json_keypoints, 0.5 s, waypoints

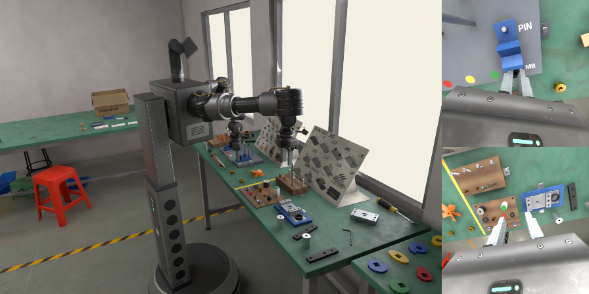R 364 -432 217, 0 0 -100, -17 -98 0, 41. L 420 77 44, 2 -1 -100, -59 -81 -1, 12. Base. Camera -528 -1410 810, 46 81 -36, 86 -51 -7
{"right": {"points": [364.3, -432.5, 336.7, 369.4, -402.4, 216.7, 358.8, -462.4, 216.7]}, "left": {"points": [417.4, 78.1, 164.3, 411.0, 64.5, 44.2, 429.5, 90.0, 44.4]}, "base": [0.0, 0.0, 0.000]}

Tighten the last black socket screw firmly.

{"right": {"points": [364.6, -432.0, 336.6, 369.6, -402.3, 216.5, 359.0, -462.3, 216.7]}, "left": {"points": [417.0, 78.0, 164.6, 406.2, 58.3, 44.4, 433.5, 96.0, 44.8]}, "base": [0.3, 0.0, 0.000]}
